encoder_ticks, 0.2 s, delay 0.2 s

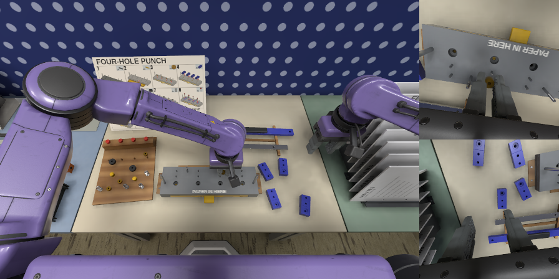R joints 128 79 50 124 -55 -100 73, 410 -324 218, 0 0 -100, -1 100 0, 46. L joints 103 4 59 100 -62 -70 109, 388 -47 102, 0 1 -100, 0 100 1, 15. Torso joints 814. Base. Head 0 57. Camera 120 0 716, 54 0 -84, 0 -100 0
3502,2946,2613,3458,1420,906,2878,46,3215,2093,2724,3180,1345,1250,3291,15,814,0,0,2048,2047,2699

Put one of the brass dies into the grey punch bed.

3497,2945,2611,3458,1412,913,2875,46,3149,1947,2735,3043,1347,1246,3320,0,817,0,0,2048,2047,2699
